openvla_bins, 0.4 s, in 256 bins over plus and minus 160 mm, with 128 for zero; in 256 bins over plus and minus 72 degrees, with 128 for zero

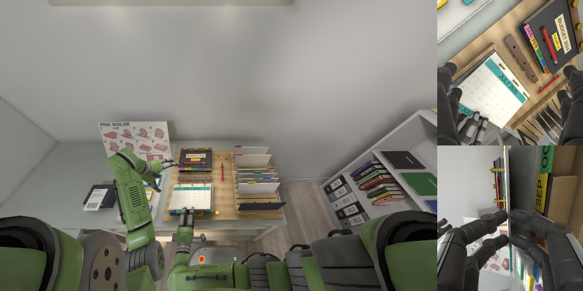R -146 323 721, -2 -60 80, 0 80 60, 2, tips 19 -10 145, 18 8 145, -18 8 145, -18 -10 146. L -258 145 710, 21 35 91, 53 -82 20, 126, tips 18 74 147, 18 -74 147, -18 -74 147, -18 74 147. Base. Camera 861, 0 -63 -77

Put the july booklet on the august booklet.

142 142 113 120 128 128 5 128 128 128 128 129 128 128 130 128 128 127 127 128 128 128 128 128 128 255 128 128 128 128 128 128 128 128 128 128 128 128 128 128 128
